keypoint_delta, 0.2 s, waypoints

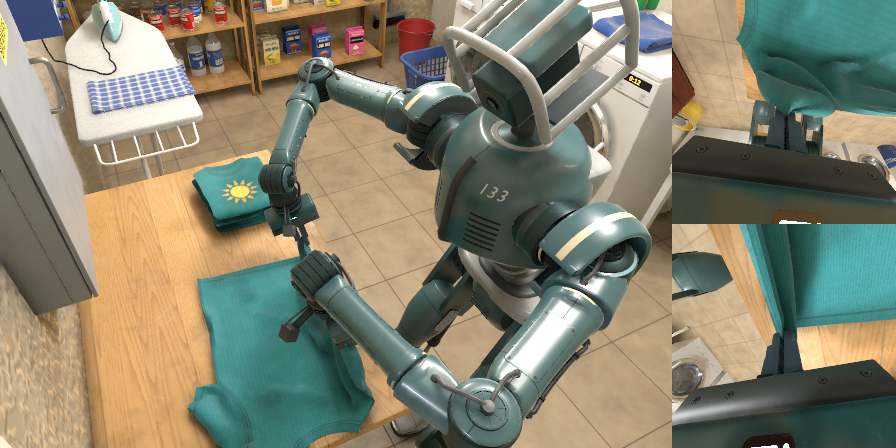R -82 862 879, 22 97 10, -92 23 -32, 4. L 27 776 544, 29 95 14, -34 -3 94, 3. Base. Camera 928, 0 68 74, 100 0 0

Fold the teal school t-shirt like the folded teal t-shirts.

R489502495512495505504499503 L479504492502498507505499498 B500500500
